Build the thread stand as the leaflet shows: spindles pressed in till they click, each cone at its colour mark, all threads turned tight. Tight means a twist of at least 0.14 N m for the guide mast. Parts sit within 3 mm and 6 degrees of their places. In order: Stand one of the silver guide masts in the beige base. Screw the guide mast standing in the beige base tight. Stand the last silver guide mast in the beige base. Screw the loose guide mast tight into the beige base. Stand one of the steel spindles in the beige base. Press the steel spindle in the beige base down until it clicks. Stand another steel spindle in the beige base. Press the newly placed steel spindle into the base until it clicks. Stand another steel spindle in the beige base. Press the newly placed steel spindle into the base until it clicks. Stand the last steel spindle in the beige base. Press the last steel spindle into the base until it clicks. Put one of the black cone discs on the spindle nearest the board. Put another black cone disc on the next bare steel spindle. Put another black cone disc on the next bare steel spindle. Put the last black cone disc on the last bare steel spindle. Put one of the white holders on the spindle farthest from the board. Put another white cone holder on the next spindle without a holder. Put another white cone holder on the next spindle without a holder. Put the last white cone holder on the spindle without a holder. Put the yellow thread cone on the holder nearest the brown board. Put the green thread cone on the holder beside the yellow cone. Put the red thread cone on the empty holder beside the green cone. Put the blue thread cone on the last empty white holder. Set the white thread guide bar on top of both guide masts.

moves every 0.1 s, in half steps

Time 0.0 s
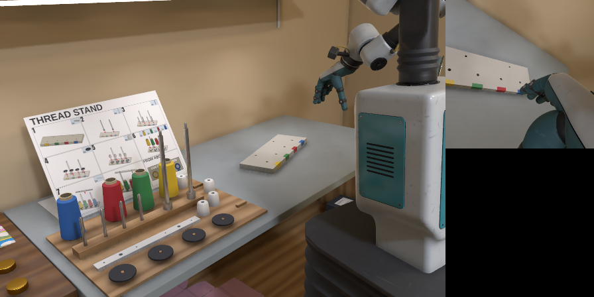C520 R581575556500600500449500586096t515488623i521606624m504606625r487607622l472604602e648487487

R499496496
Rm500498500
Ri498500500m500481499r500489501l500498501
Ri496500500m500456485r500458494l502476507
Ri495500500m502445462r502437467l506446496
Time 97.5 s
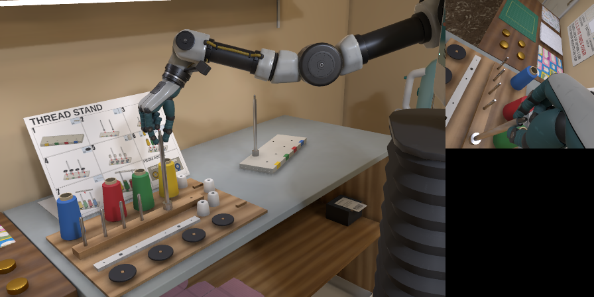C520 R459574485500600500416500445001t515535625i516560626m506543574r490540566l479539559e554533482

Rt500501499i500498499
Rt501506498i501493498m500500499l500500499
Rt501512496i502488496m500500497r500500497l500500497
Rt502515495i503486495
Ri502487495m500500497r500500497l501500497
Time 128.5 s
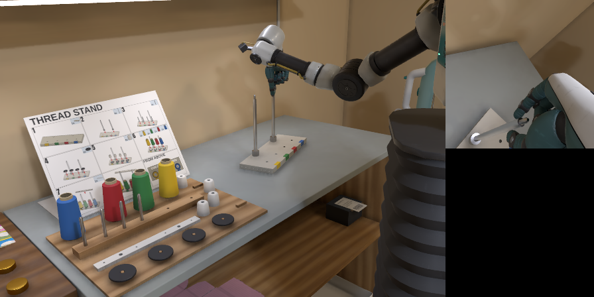C520 R543576613500600500531500595008t514530624i516562625m507545563r490541557l478542551e592553537

R503496497500390500500t501499500m500499507r500500505l500499503
R501496497500386500500m500500505r500500505l500499506
R499496496498386501500i500501500m500500503r500500503l501499504
R499496496498386501500m500500502r500500502l501499504
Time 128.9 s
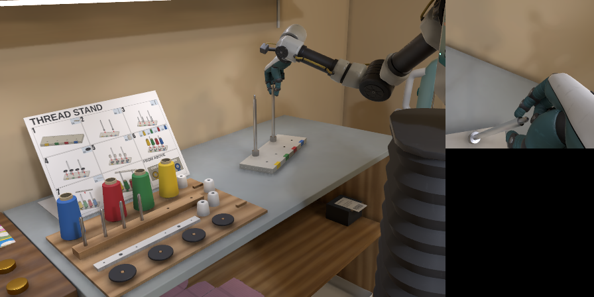C520 R544576613501600500449501586010t515529624i516564625m507544569r490540562l479539557e614556545

R499494496499388503500r500500502
R499494498499394503500m499500502r500500502
R500494500499402503500m499500502r500500502l500500501
R499496498499410503500t501504501i500497501m500500504r500500502
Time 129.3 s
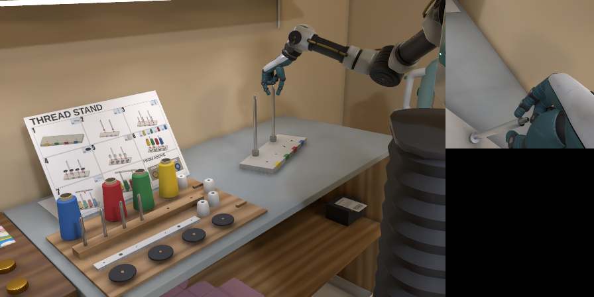C520 R543576613501600501408501540010t515529624i516564625m506544571r491540564l479539559e624548553

R500496500498414501500m500500503
R501494497498416501500t500504500i500496500
R500494494498432501500t500506500i501493500
R500496494499460503500t500506500
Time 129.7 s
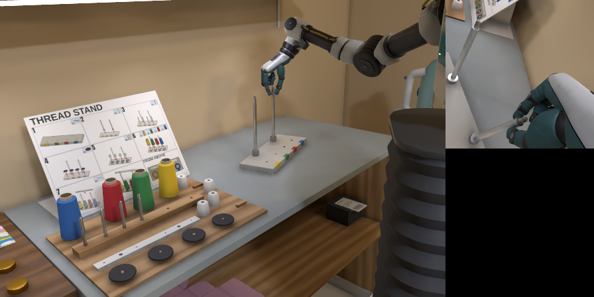C520 R543576613500600500401500483002t515534625i516559626m506544574r491540566l479539560e612540555

R500496496500482500500t500501500i501494500
R502496495500490500500t500506498i500496498
R503496497500510500500t501511496i501491496m500500498r500501498l500500498
R504498499502540499500t502517494i502486494m500500497r500500497
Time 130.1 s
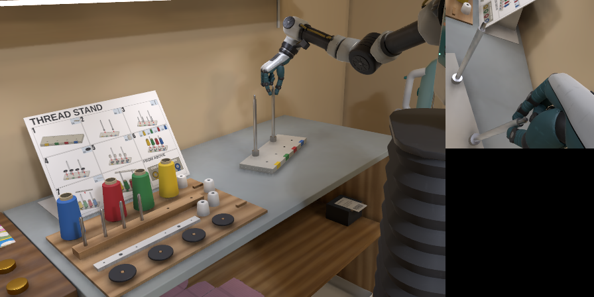C520 R543576613500600499401500483000t515535625i516557625m506544573r491541564l479539559e609538555

R505496496502564499500m500500497l501500497
R504494494500576500500m500500497r499500497
R502494495501584502500m500500497l501501497
R500496496501590502500t503514495m500500497r500500497
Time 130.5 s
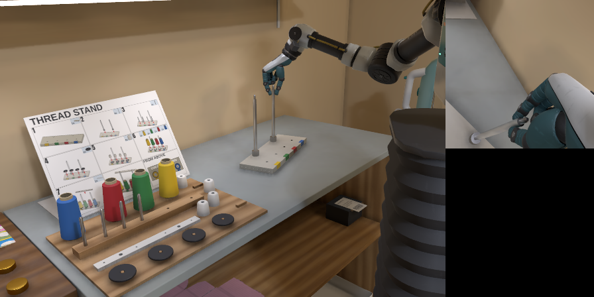C520 R543576613500600500406500534000t514536624i516557625m506544569r490540561l479540555e623546554

R500496496500596500500
R500496496500604500500m500500497r500501497l500500498
R501496497500610500500
R501494497500616500500
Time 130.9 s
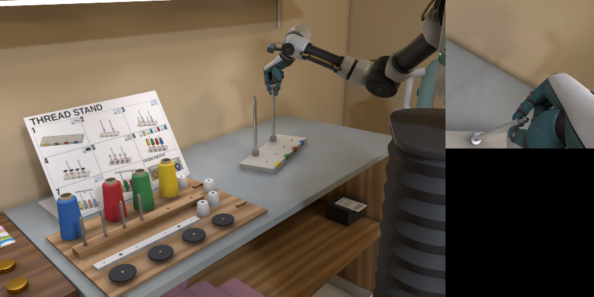C520 R544576613499600500450500587000t513536624i516557625m506544566r490541558l479540553e619554548

R503494497500620500500t504515495m500500497r500501498l500501498
R502496495501622497500
R500496496501616497500
R500494494499608498500t505515495m500501499r499501499l500501499
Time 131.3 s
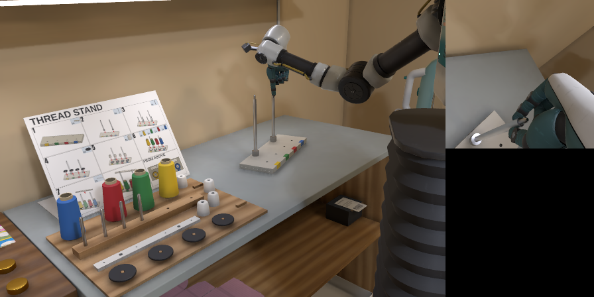C520 R544576613499600500527500596000t513536624i516557625m506544564r490542556l478541551e597556538

R502494493499594498500
R502494495499560498500
hold
R502494495499504498500
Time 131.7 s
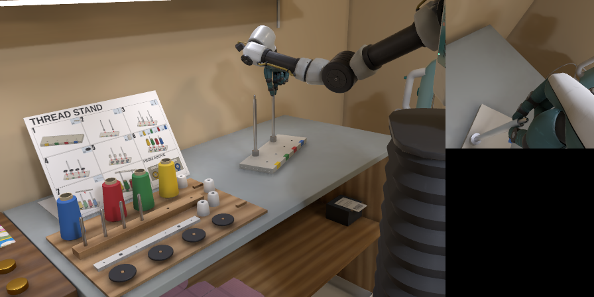C520 R544576613500600500559500581000t513536624i516557625m506545563r490542556l478542551e584547535

hold
Rt506514495i502488495r500501500
R500494496500498500500t503507498i501494498
R500494496500496500500t499500500i500501500r500499500
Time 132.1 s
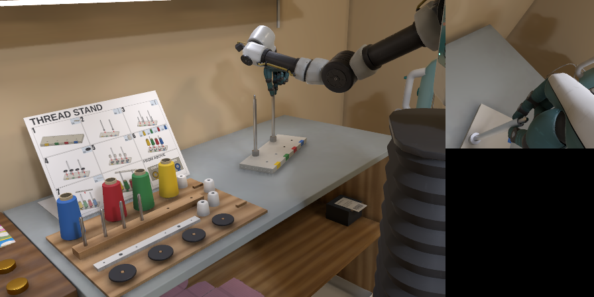C520 R544576613500600500558500581001t514536624i516558625m506545563r490543556l478542551e584547535

R502494495500494500500t500497500i500502500r500499500
R503494497500492500500t500495500i499503500
R503496497500470500500t501494500i499505500m500499503r500499502l500499502
R502496499500438500500t501496500r500499503l500499503
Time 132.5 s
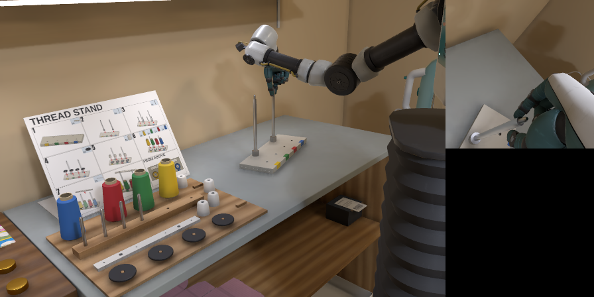C520 R544576613500600500546500589009t514530624i515563626m506545565r490541557l478541552e586549535

R504498499500410500500m500499507r500499507l501498506
R504496499498394501500t501500500m500500505r500499506l501499504
R501496497498386501500m500501504l500500503
R501494497501384502500m500500502r500500502l500500502
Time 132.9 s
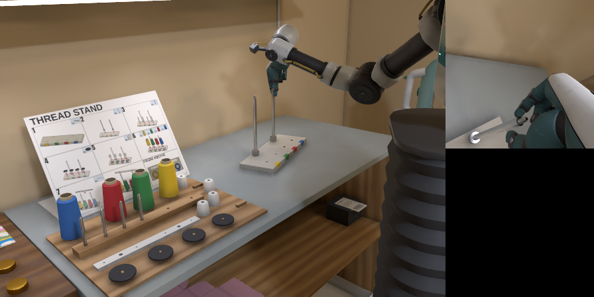C520 R544576613501600500478501597010t515529624i515565626m507545571r490540564l478540557e605557541

R499496498501384502500m500500502r500500502
R499496496499388503500m500500502r500500502
R499494496498392501500m500500502l501500501
R499494498499398503500r500500501
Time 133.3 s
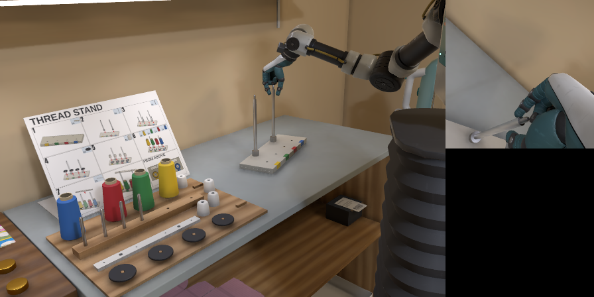C520 R544576613502600500417501556010t515529624i515565626m507544573r490540566l479540559e623551551

R499494498499404503500t500502500i500496500m500499502l501499501
R500496500499410503500t501505500i501493500l500499501
R500496500498412501500t500505500i501493500
R501496497498420501500t500504500i501493500
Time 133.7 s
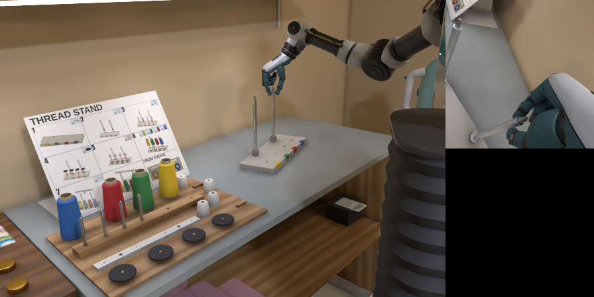C520 R544576613501600500400501498002t515534624i516559626m507543575r490540566l479539560e618543555

R500496494498444501500t500504500i500498499
R502496493500470500500t500501500i500497499
R502496495500488500500t500505498i501491497m500500499r500500499l500500499
R502494495500498500500t501511496i502486496m500500497r500500497l501500498
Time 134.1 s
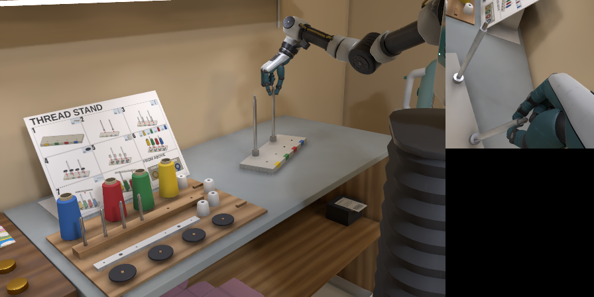C520 R543576613500600499402500478001t515534624i516557626m507543574r490540566l478539559e609538555

R503496497502526499500t502515495i503483494l501501497
R505496496502554499500i503485494m500500497r500500497
R507496495502574499500t501513496i502487496m500500497r500500497l501500497
R505496496501582502500t503514496i502486495m500500497r500500497l500500498
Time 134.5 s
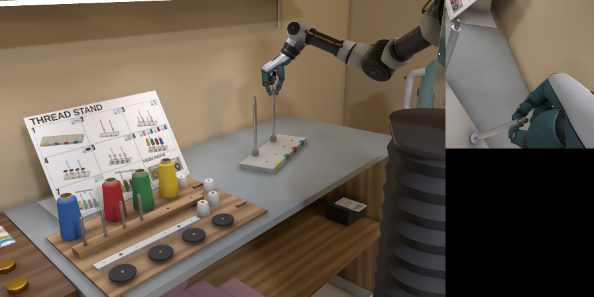C520 R543576613501600500401501514000t513536624i516557626m507543570r490540562l479539555e619543555

R503496497501588502500t504514495i502484494m500500497r500500497l500500498
R503496497501594502500m500500497r500501497l500500498
R503496497500602500500t505513496m500500497l500501498
R502496495500608500500
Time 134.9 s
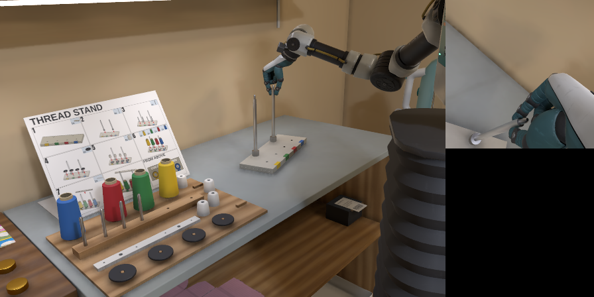C520 R543576613500600500429500571000t513536624i516557626m507544566r490541558l479540553e624551551

R502496495500614500500m500500497r500501498l500501498
R502496495502620499500
R502496495501622497500t506514495m500501498l500501499
R502496493499620498500r499501499l500501499
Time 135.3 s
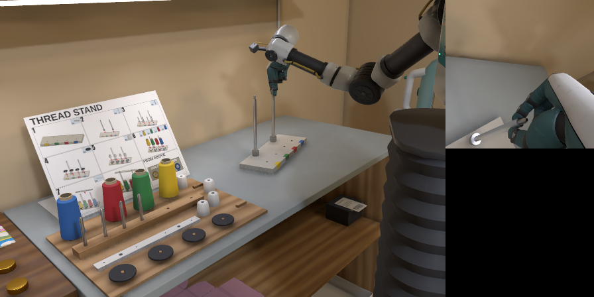C520 R544576613499600500501500600000t514535624i516556626m507544564r490542557l478541551e605557541

R502494493499614498500
R502494493501604497500t504513496i502487495m500501499
R502494493501574497500t502506498i501494498
R500494494501534497500t500499500i500501500m500499500r501499500
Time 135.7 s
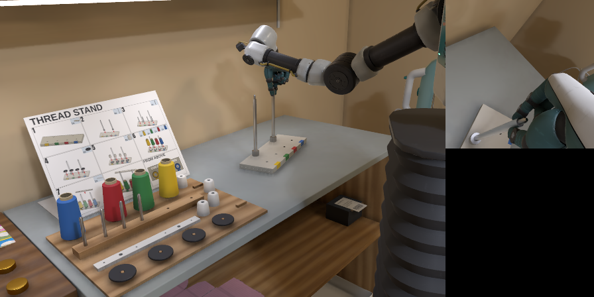C520 R544576613500600500557500582001t514535624i516557626m507545563r490542556l478542551e585548535

R502494495500504500500t500497500i500502500m500499501
R502494495500492500500t500495500i499504500
R503496497500468500500t500494500i499507499m500499503r500500503l501499503
R501496497500434500500t501497500m500497504r500499504l500499503
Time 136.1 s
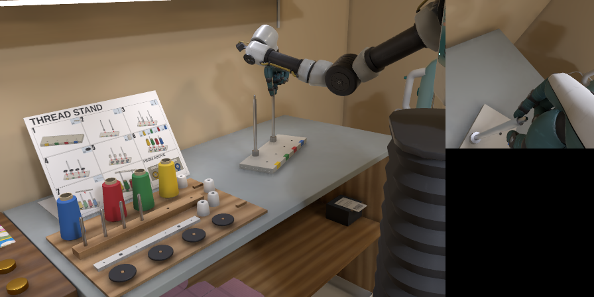C520 R544576613500600500546500589009t514529624i515563626m507543565r491541558l478541552e586549535

R502498499500406500500i500503499m499499506r500499507l501498506
R504496500500392500500l500499504
R502494499500386500500i500499500m500501503r499500504l500500503
R501494497501384502500m500500502l500500502
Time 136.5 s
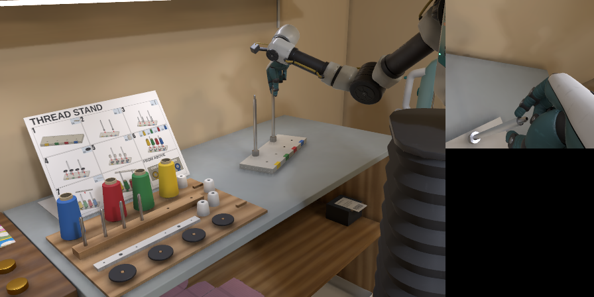C520 R544576613501600500476500597010t515529624i515565625m506543570r490540564l478540557e606557541

R499494496501386502500m500500502r500500502
R499494496499388503500m500500502
R499494498499392503500m500500502l500500501
R499494498499400503500
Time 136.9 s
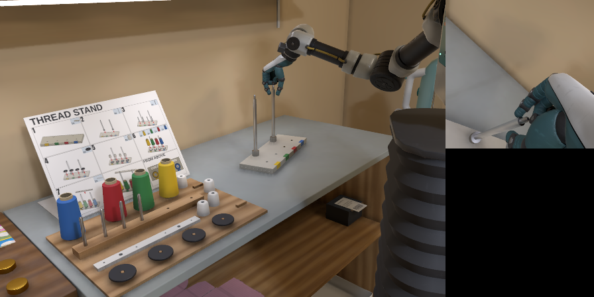C520 R544576613501600500416501555009t515529624i515565625m506542573r490540566l478540559e623551551

R499496498499404503500t500502500i500497500m500501502
R499494498498410501500t500504500i500495500l501499501
R500494500498414501500i500495500
R499494498499422503500t500503500i500495500
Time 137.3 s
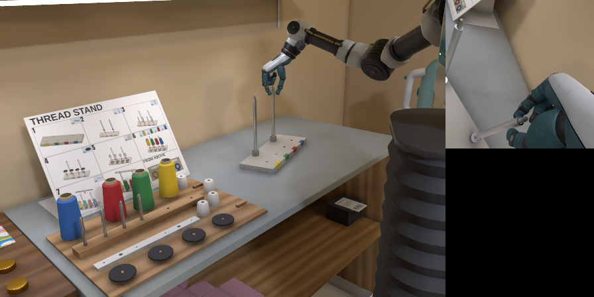C520 R544576613501600500400501498004t515533624i515560626m507543574r490540566l479539560e618543555

R498496494499446503500t500503500i500495500
R502496493501472502500t500503501i501494500
R504496494502488499500t500499500i500498499
R505496496502500499500t501506498i501494498m500500499r500500499l500500499
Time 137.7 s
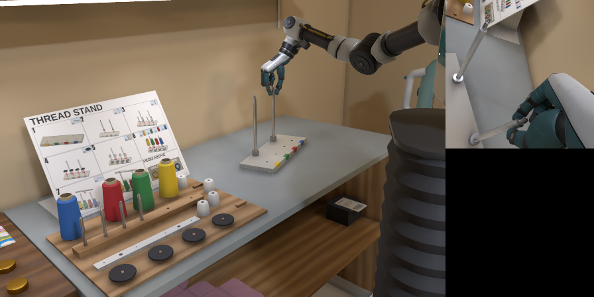C520 R543576613500600500402500478002t515533625i516558626m506543574r490540566l479539560e610538555

R504496499499528498500t502511496i502489495m500500497r500500497l500500497
R504496499500558500500t502514495i503486494l501500497
R505494496500574500500m500500497r500500497
R504494494503582501500i502486495m500500497r500500497l501501497
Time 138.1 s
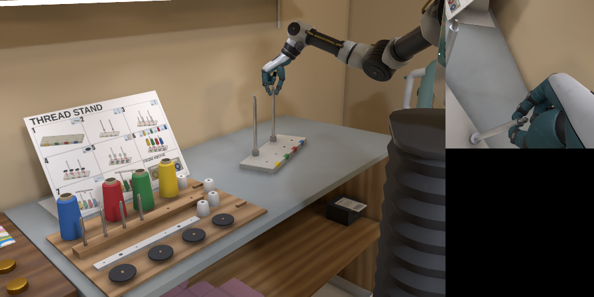C520 R543576613501600499401501515000t513536623i517557625m507544571r491540562l480539557e619543555

R502494495500588500500m500500497
R502494495500594500500t504512497m500500497r500500497l500500498
R503494497500602500500t505512497m500500497r500500497l500500498
R503494497502610499500
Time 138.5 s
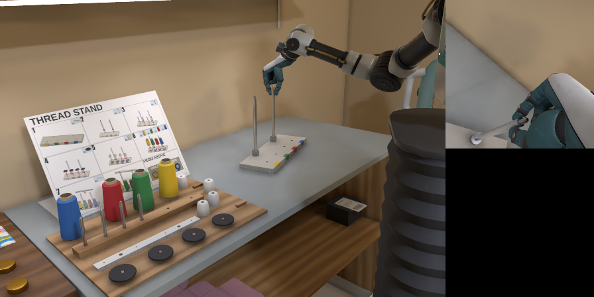C520 R543576613500600499431500572000t513536624i516557625m507544567r491540559l479539553e623551551

R503494497502614499500t505512496m500500497r499501498l500501498
R502496495502618499500
R502496495499622498500
R502494495499620498500m500501498r500501499l500501499
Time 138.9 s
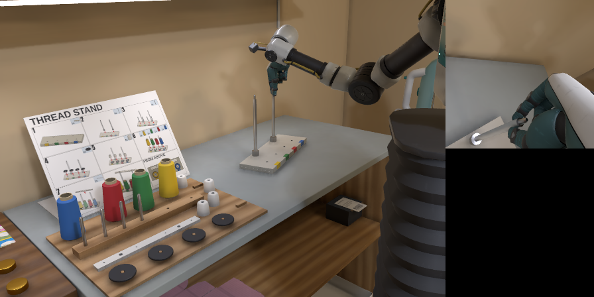C520 R544576613499600499503501600000t514535624i516556625m507544564r490541557l479540552e605557541

R502494493499612498500
R502494493500602496500
R502494493500572496500t505514495i502487495r500501499
hold
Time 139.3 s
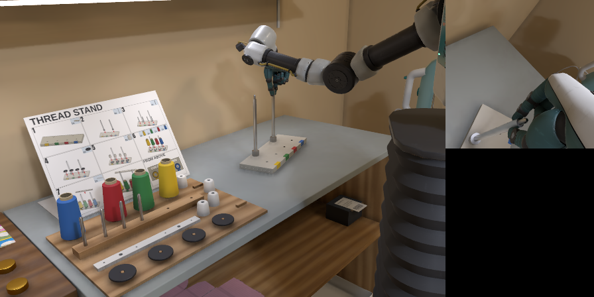C520 R544576613500600500558500582001t514535624i516556625m507545563r490542556l478541551e585548535

hold
R502494495500500500500
hold
Rt502508498i501492498r500501500
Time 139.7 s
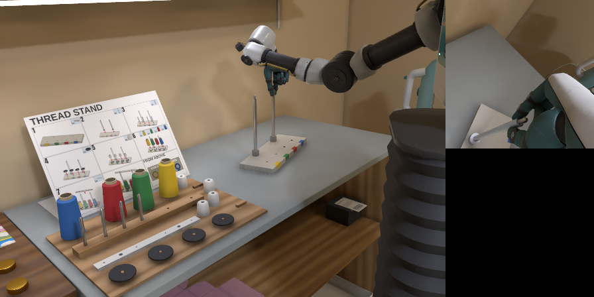C520 R544576613500600500559500581001t515535624i516556625m507545563r490542556l478541551e584547535

R500494496500496500500t500501500i500499500r500501500
R500494496500494500500t500498500i500501500r500499500
R500496496500492500500t500496500i500503499r500499500
R501496497500480500500t500495500i500504499
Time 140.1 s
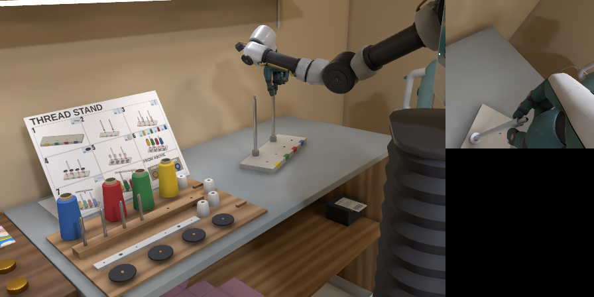C520 R544576613500600500556500583004t514533624i516560626m507545563r490542556l478541551e584548535

R501496497500448500500t500497500
R504496499500418500500t500499500
R504496499500396500500i499502500m500500502r500499502l500498502
R504494499501390502500m500499507r500499506l500498505
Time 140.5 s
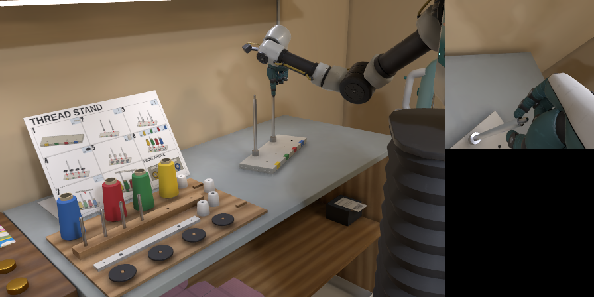C520 R544576613501600500502500600009t514530624i515563625m507545564r490541558l478540552e598556538

R501494497499384503500t500499500m500499505r500500505l500499504
R501496497498386501500t501499500m500498505r500500503
R499496498498388501500m500499504r500500502l501500502
R499496496499390503500
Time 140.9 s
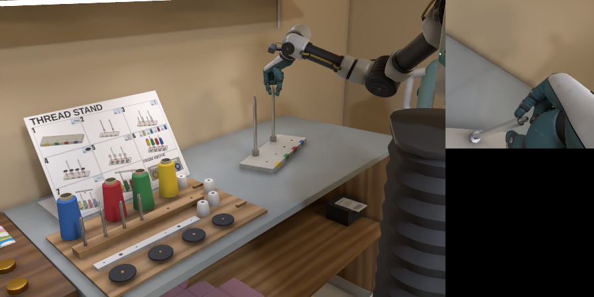C520 R544576613501600500432501574009t515529624i515564625m507542571r491541562l479539556e619554548

R499494496499396503500r500500502l500500502
R499494498499404503500m499500502r500500502l500500502
R500494500499408503500t500504500i501496500m499501503r500500503l500500502
R500494500499414503500
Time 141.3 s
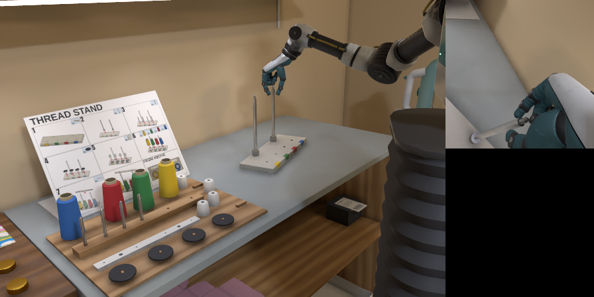C520 R544576613501600500402501517007t515531624i516562625m506543574r491541565l479539559e622545554

R500496500498416501500i500496500m500501501
R499496496500434500500t500503500i500496500
R499496492501462502500t500503500i500496500
R502496493500484500500t500501500i501495500
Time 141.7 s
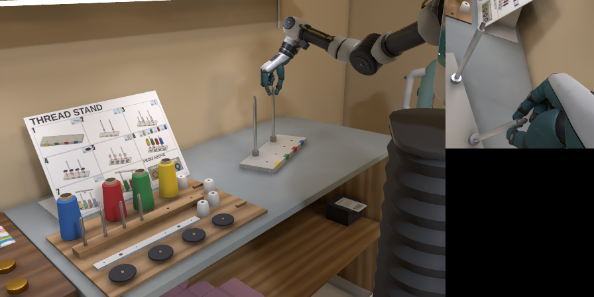C520 R543576613500600500402500480002t515533624i516558626m506543574r491541566l479539559e610538555

R505496496500492500500t500499500i501495500
R503496497500512500500t500503499i500497499
R504496499502542499500t501510498i501492497m500500498r500500498l500500499
R506496498502566499500t501515496i502488495m500500497r500500497l501500497
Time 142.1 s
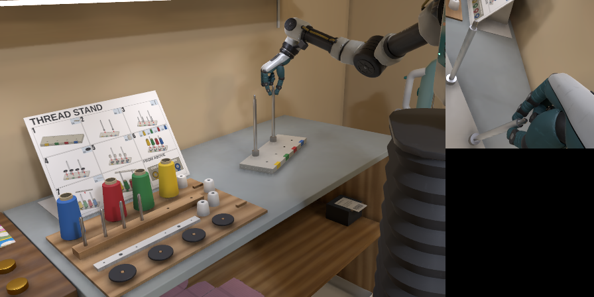C520 R543576613501600500400501495001t515534624i516557626m506544573r491541565l479539559e613540555

R505496496500578500500t502514495i503487494m500500497
R502496495501584502500t502514495i502485494m500500497r499500497l501501497
R502496495501590502500t504513496m500500497r499500497
R502494495500596500500m500500497l500500498
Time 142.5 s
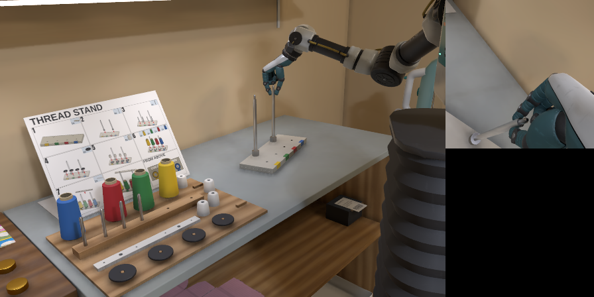C520 R543576613500600500410500543000t513536624i516557625m506544570r490541562l479540555e625548553

R502494495500604500500i503485495m500500497r500500497l500500498
R501496497500610500500
R500496496500616500500m500500497r500501497l500501498
R502496495499618498500
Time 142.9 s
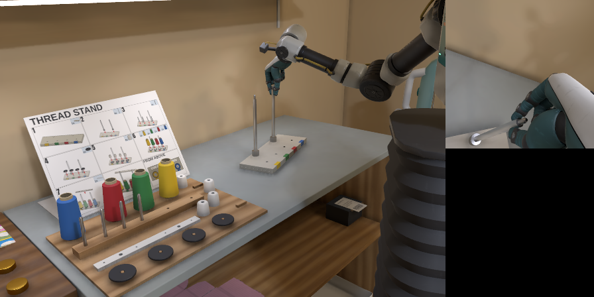C520 R544576613499600500470500596000t513535624i518556626m506544566r490541558l478541553e614556545

R502496495499622498500t505514496m500500497r500501498l500501498
R502496493501618497500
R500496494501608497500
R500494494499590498500t504510497i501491496m500501499r500501499
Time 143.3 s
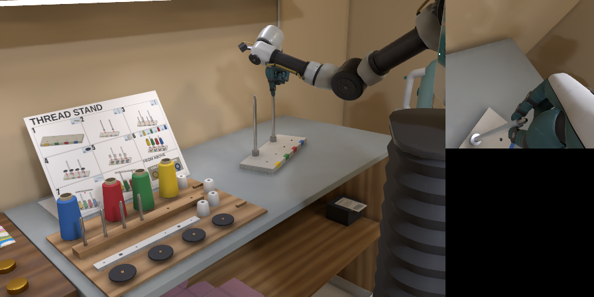C520 R544576613499600500544500590000t513535624i518556626m506544564r490541557l478541551e591553536

R500494494499552498500t501502499i500498499m500500501r500500501
R502496493499516498500t500498500i500501500r500500501l500500501
R502496495499496498500t501496500i500503500
R502496495498482501500t501493500i499507500m500500501
